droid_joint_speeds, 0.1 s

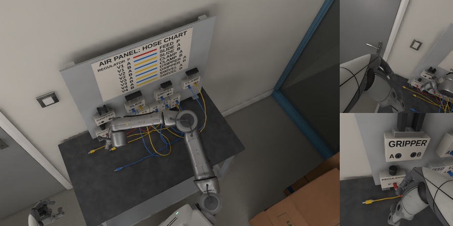R joints 105 50 -89 88 -99 71 -62, 697 -62 153, 15 44 -88, 70 -68 -22, 13, tips 16 30 122, 18 72 123, 6 47 80, -11 43 71. L joints 99 110 -61 108 -53 60 -115, 463 279 448, 15 -80 -59, -97 -24 8, 13, tips 16 -30 122, 18 -72 123, 7 -47 80, -11 -43 71. Torso joints 525. Base. Camera 10 137 1598, 36 -35 -87, -66 -75 2

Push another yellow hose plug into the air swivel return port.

[-0.13, -0.49, -0.13, -0.39, -0.36, -0.22, -0.36, 0.87, 0.000, 0.000, 0.000, 0.000, 0.000, 0.000, 0.000, 0.000, 0.000, 0.000, 0.000, 0.000, 0.00, 0.00, 0.00, 0.00, 0.00, 0.00, 0.00, 0.87, 0.000, 0.000, 0.000, 0.000, 0.000, 0.000, 0.000, 0.000, 0.000, 0.000, 0.000, 0.000, 0.000, 0.000, 0.000, 0.00]
